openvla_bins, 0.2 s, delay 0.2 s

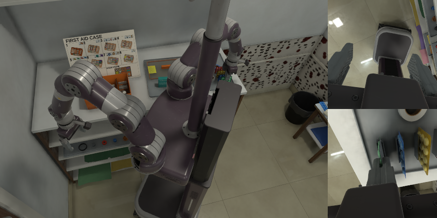R 397 -197 1540, -3 61 79, -17 -78 60, 3. L -392 133 1089, -2 61 79, 36 -73 57, 94. Base. Camera 1168, 2 -61 -80

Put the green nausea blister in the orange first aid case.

128 112 107 128 128 128 0 128 128 128 128 128 128 255 128 128 128
